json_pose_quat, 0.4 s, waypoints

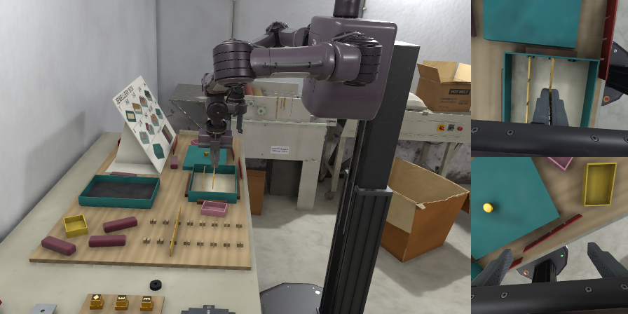R 345 -291 115, 0 0 -100, -39 -92 0, 110. L 410 -35 79, 0 -17 -99, -100 0 0, 2. Base. Camera 390 1134 592, -4 -92 -38, -100 2 6
{"right": {"position": [0.345, -0.291, 0.115], "rotation": [0.002, -0.980, 0.201, 0.000], "gripper": 0.110}, "left": {"position": [0.410, -0.035, 0.079], "rotation": [0.061, 0.704, -0.705, 0.058], "gripper": 0.002}, "base": [0.000, 0.000, 0.000]}

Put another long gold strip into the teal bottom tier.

{"right": {"rotation": [0.001, -0.980, 0.201, 0.001]}, "left": {"position": [0.410, -0.035, 0.072], "rotation": [0.064, 0.704, -0.705, 0.061], "gripper": 0.000}}
